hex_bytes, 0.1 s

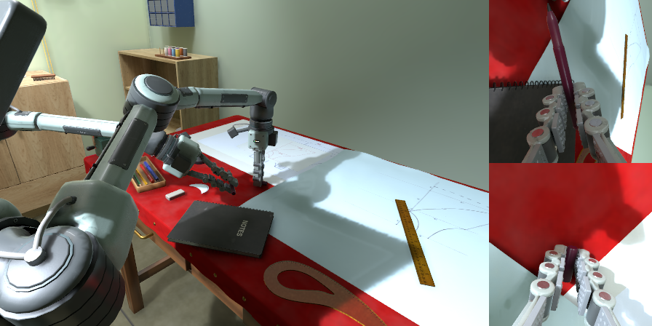R 44 444 822, -2 100 0, 28 0 96, 12. L -37 382 680, 81 58 9, 58 -81 9, 9. Camera 466, 0 43 90, 100 -1 0

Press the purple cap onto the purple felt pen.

8367F476D8317FF89EFFF800800800800800800FFF
